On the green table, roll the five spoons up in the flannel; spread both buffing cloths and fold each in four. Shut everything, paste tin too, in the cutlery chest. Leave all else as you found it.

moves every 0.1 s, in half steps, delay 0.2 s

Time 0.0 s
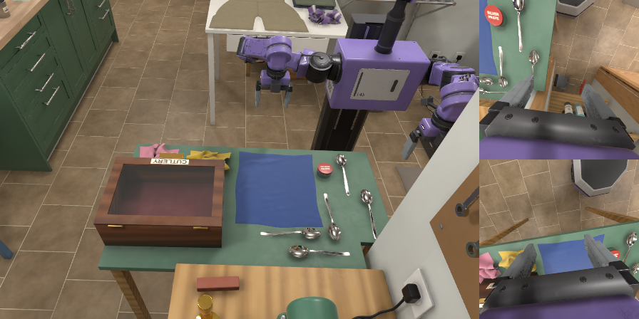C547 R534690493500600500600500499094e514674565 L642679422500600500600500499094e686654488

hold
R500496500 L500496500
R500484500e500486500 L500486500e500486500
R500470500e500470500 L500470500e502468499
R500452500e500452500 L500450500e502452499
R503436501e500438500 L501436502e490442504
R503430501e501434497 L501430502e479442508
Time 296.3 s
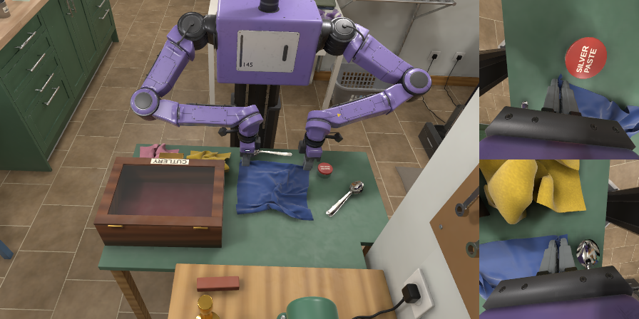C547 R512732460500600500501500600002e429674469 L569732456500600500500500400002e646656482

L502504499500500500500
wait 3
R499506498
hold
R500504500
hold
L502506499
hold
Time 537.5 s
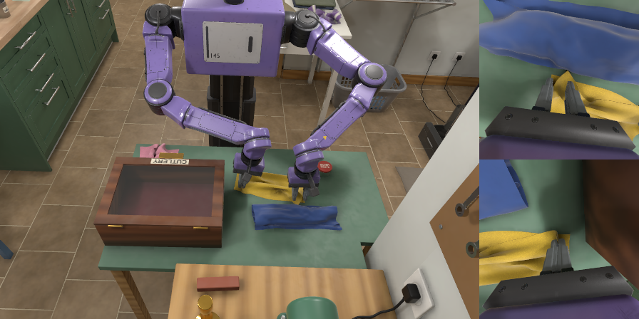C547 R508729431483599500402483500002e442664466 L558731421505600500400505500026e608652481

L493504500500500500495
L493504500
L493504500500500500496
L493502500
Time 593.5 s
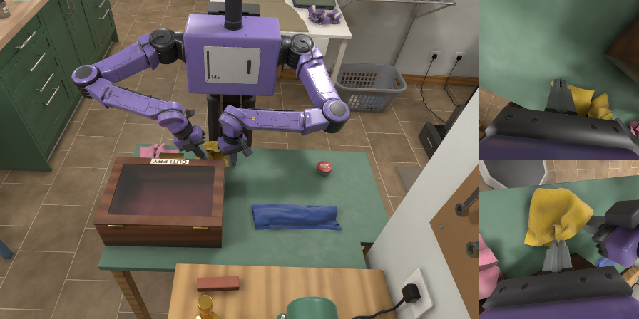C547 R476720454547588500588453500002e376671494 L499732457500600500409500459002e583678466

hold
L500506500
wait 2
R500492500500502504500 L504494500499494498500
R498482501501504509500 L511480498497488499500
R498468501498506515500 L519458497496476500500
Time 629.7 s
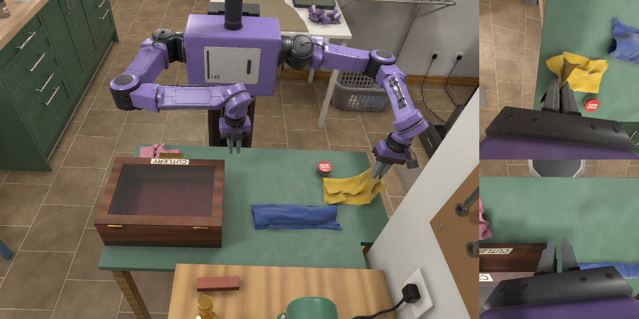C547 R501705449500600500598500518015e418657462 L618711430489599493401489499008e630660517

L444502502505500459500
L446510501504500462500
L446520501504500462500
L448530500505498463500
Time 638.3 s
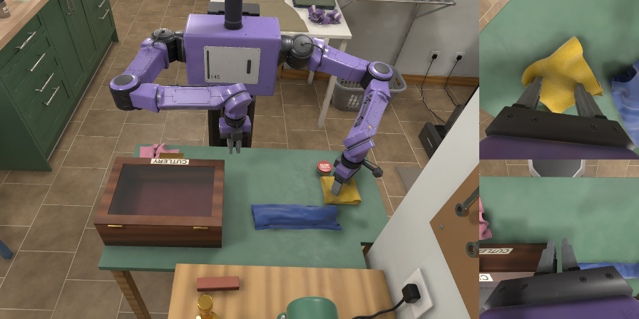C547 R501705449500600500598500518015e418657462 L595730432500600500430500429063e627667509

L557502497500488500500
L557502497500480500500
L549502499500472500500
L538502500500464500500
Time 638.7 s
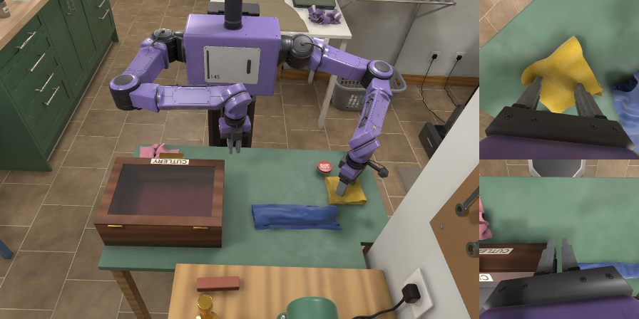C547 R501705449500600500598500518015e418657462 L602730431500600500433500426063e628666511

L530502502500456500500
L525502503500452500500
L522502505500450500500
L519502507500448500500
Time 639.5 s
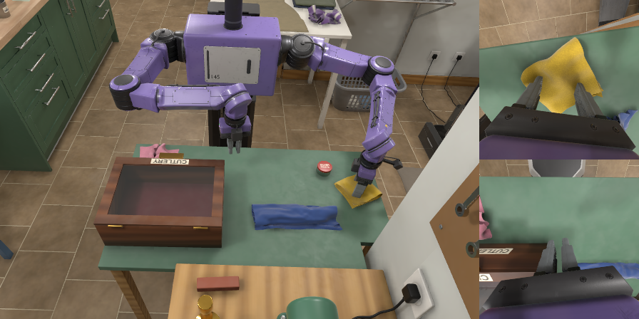C547 R501705449500600500598500518015e418657462 L611731432500600500475500403063e629663514

L509502511500450500500
L506502510501448502500
L505502511503448501500
L504504514503448501500
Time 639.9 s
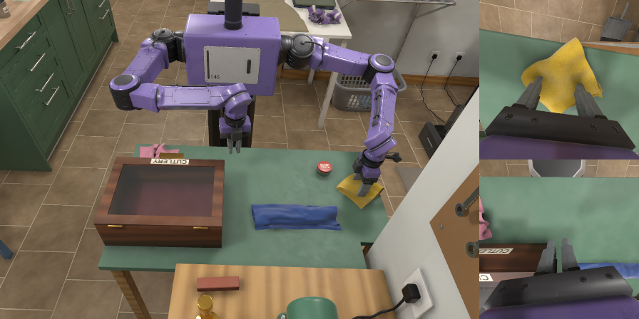C547 R501705449500600500598500518015e418657462 L613731434500600499502499400063e630662516

L504504514502450499500
L504502517500450500500
L505502518500448500500
L506502520501448502500
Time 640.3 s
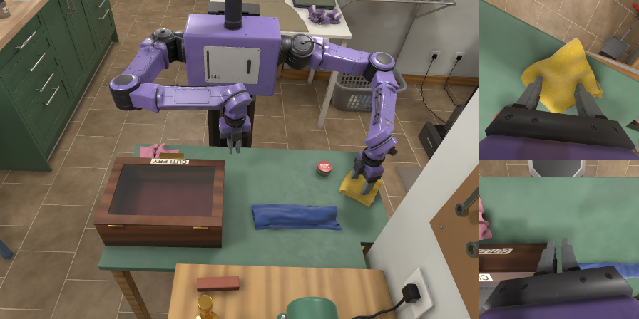C547 R501705449500600500598500518015e418657462 L613731436500600500530500405063e630661517

L503504519501448502500
L502504522501450502500
L502502522502450499500
L503502524503450501500
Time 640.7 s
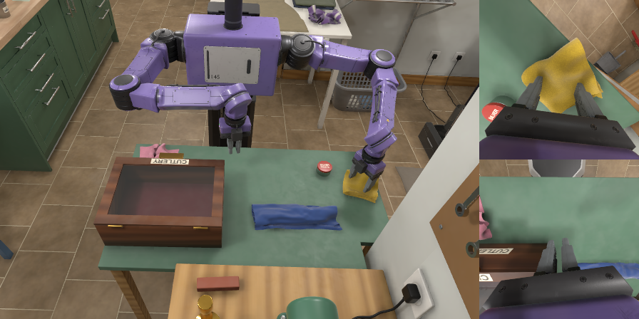C547 R501705449500600500598500518015e418657462 L614731438500600499556500417063e631660520

L503504524503448501500
L502504525501448502500
L501504523501448502500
L499502524500448500500
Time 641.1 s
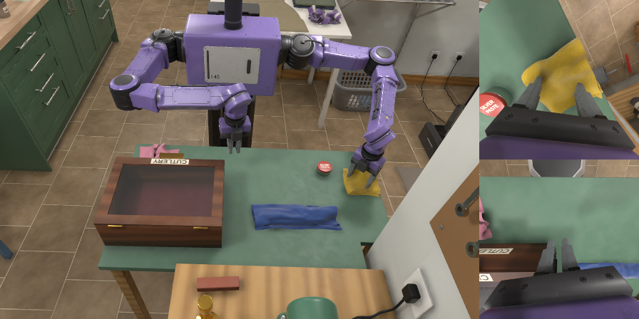C547 R501705449500600500598500518015e418657462 L615731442500600500577500436063e631658523

L502502525501448502500
L500502526501450502500
L502504525501450502500
L499504524501450502500
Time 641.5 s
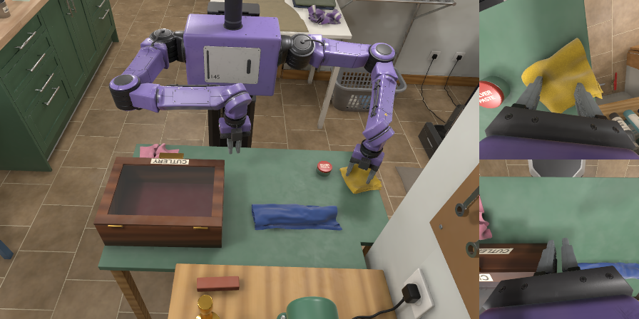C547 R501705449500600500598500518015e418657462 L615731446500600499592499460063e632657527

L499504524501448502500
L499502524501448502500
L497502525501448502500
L497504525501448502500
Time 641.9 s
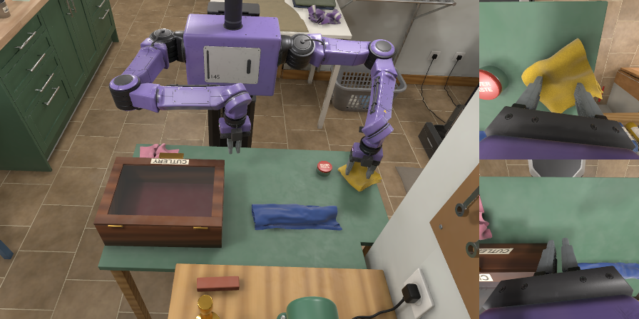C547 R501705449500600500598500518015e418657462 L615731449500600499599500487063e632656530

L497504525501450502500
L498504527501450502500
L498502527501450502500
L497502528501448502500
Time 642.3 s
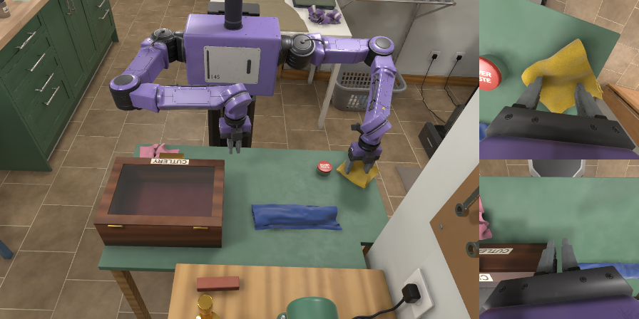C547 R501705449500600500598500518015e418657462 L615731453500600500599500515063e632654533

L498504527501448502500
L497504528500448500500
L497502528500450500500
L496502527500452500500
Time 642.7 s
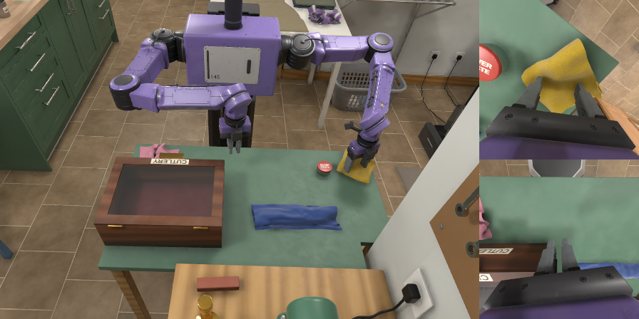C547 R501705449500600500598500518015e418657462 L614731457500600500591500542063e631653537

L496504524501458502500
L496504519501466502500
L498504515501474502500
L498502511499482503500
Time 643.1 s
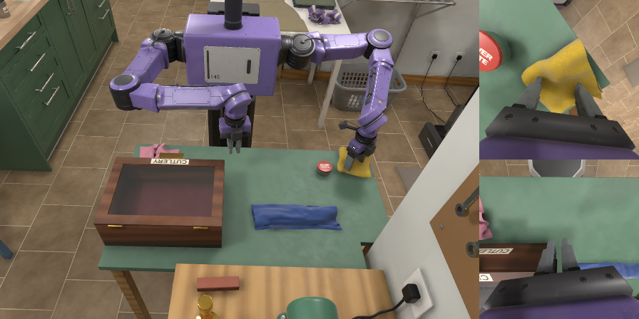C547 R501705449500600500598500518015e418657462 L614731461501600500577500563063e631651540

hold
hold
L498504501500500500500
hold
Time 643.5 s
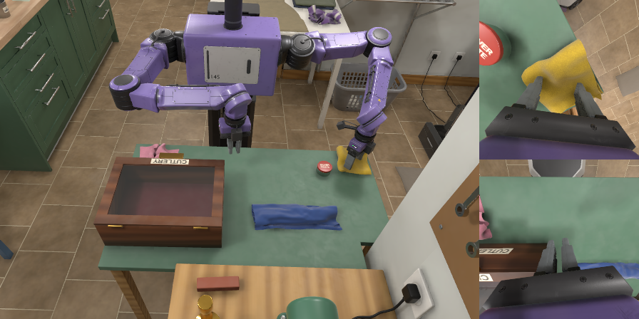C547 R501705449500600500598500518015e418657462 L614731463500600500570500571063e631650541

hold
hold
R488496503500496500503 L498486501498504501497
R472492508500492500505 L498466501499508503500
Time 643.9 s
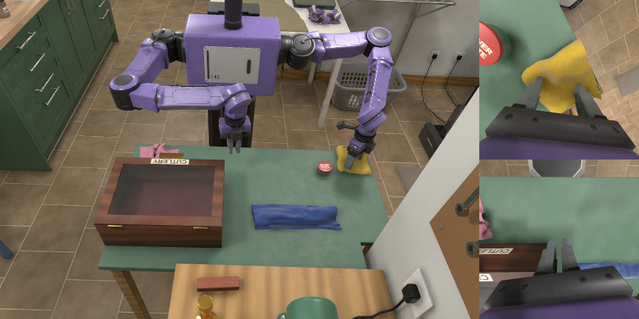C547 R501705449500600500598500518015e418657462 L614731463500600500570500571063e631651541

R449486513501486502500 L499442498499514503500
R431484518501482502500 L497424499500522500495
R416484520500476500500e423504528 L487420499500532500496
R407486521500470500505e417514537 L473422498500540500500
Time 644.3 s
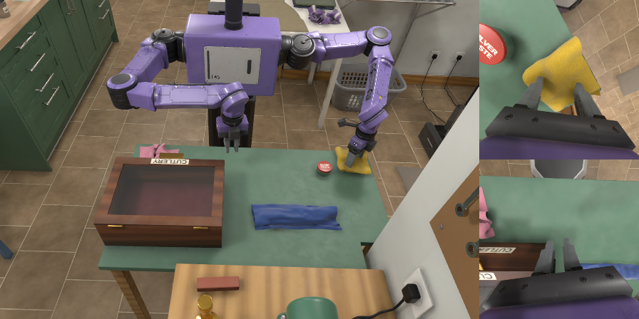C547 R496703450500600500598500522020e412655464 L614726463499600500573500568055e630650543

R404488524500466500500e412516544 L453430497500546500500
R401490523501464502500e409512551 L434434497500550500493
R401492523501464502500e412510556 L415440497500550500500
R401494523501464502504e420512560 L401446497500550500497
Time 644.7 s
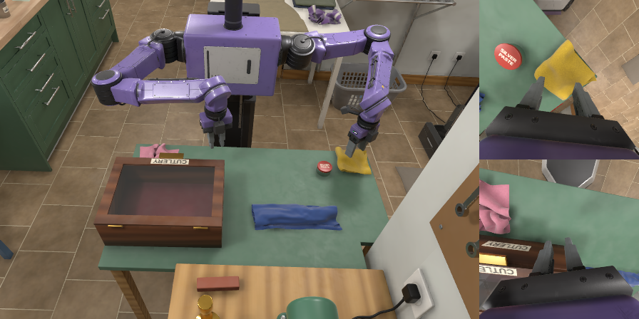C547 R482701453501600499593500537025e398657470 L609713462499600500586501551055e630649543

R405494522501464502500e422512564 L394454497500550500500
R410494522501464502500e430510566 L389464497502550499500
R416498520501466502500e433510566 L393476499502548499500
R421500517501468502500e442508565 L396482500500548500496e500524426
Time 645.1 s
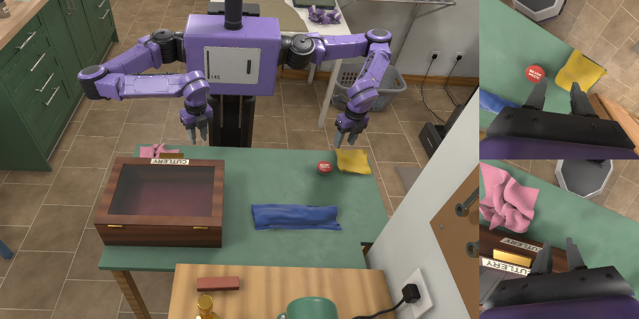C547 R467700457500600500584500555029e385660480 L594705462500600499597501525046e631652536

R425500517501470502500e445508566 L398488501500546500500
R427498516501472502503 L400488502500546500500
R427500516501472502500 L396492504501544502500
R427500516501474502500 L395492503500544500497
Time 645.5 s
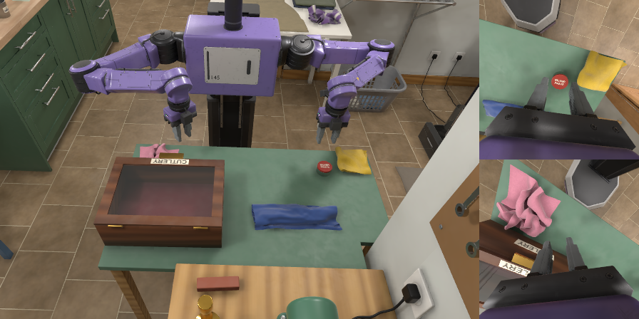C547 R454699459500600500573500569029e376661491 L577702462500600500600500499042e631656524

R429500515500474500500 L392494505501542502500
R431500515500474500500 L392494505500544500500
R435500513500474500500 L390496506500542500500
R439500513501474502500 L388496507498544501497e445522391
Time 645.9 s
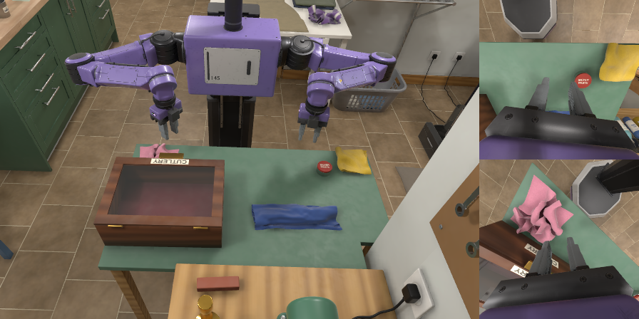C547 R443699462500600500562500578032e370660502 L561701462500600500597500476039e628661508

R444500512501474502500 L388496507498544501500e436520392
R448500512501474502500 L388496507499544503500e426520395
R455500512500474500500 L388498507501544502500e416516397
R460500511500474500500 L388498507500542500497e415512404
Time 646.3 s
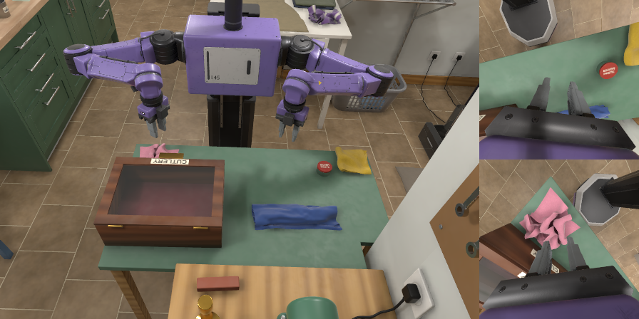C547 R433699464500600500550500587032e366658513 L543700463500600500588500453036e618664490

R467500512500476500500 L388498507500542500500e407510410
R473500510500476500500 L391500508498542501500e405510421
R480502510500478500500 L391500508498542501500e397512428
R482504509500480500500 L391502508499540503500e396514438
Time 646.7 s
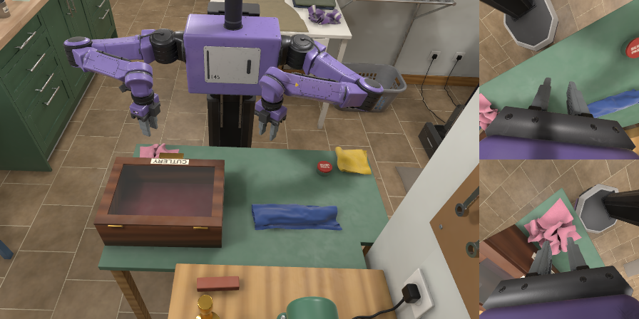C547 R427699465500600500537500593032e364657520 L525700464500600500575500434033e604665475

R485506510500482500500 L392504509499540503500e395514446
R485508510500484500500 L392508509501538502500e394514453
R487510509500484500500 L393510511500538500500e390518461
R488514508500482500500 L392512509498538501500e392520469
